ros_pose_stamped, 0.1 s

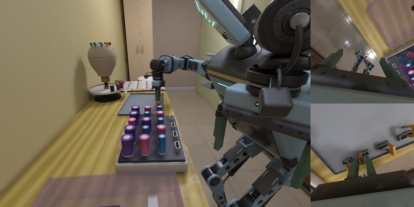R 358 -433 62, 0 0 -100, -52 -86 0, 20. L 404 331 219, 0 0 -100, 47 -88 0, 110. Base. Camera 619 498 414, -23 -90 -38, -97 26 -2
right_pose: {position: {x: 0.3582, y: -0.4329, z: 0.0624}, orientation: {x: 0.963, y: -0.268, z: 0.001, w: 0.002}}
right_gripper: {position: 0.0203}
left_pose: {position: {x: 0.4037, y: 0.3310, z: 0.2194}, orientation: {x: -0.970, y: -0.245, z: -0.002, w: 0.000}}
left_gripper: {position: 0.1100}
base: {forward: 0.0000, left: 0.0000, turn_left: 0.000}

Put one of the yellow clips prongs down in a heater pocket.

right_pose: {position: {x: 0.3582, y: -0.4329, z: 0.0524}, orientation: {x: 0.963, y: -0.268, z: 0.001, w: 0.002}}
base: {forward: 0.0001, left: 0.0001, turn_left: 0.000}
